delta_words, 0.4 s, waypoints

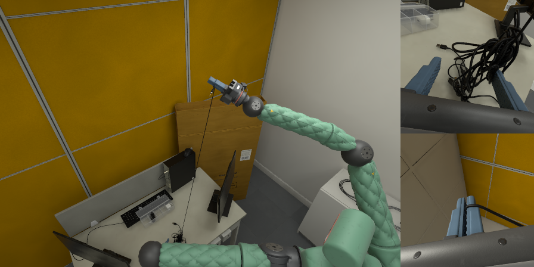R 48 416 867, -86 -44 28, -25 82 51, 2. L -178 1599 752, 27 28 92, 96 -3 -27, 77. Camera 1702, 0 63 78, 100 -1 0

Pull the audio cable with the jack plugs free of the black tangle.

R right 4 up 9 near 1 tipaway 1 close 2 L down 4 near 1 tipnear 1 tipleft 2 close 1
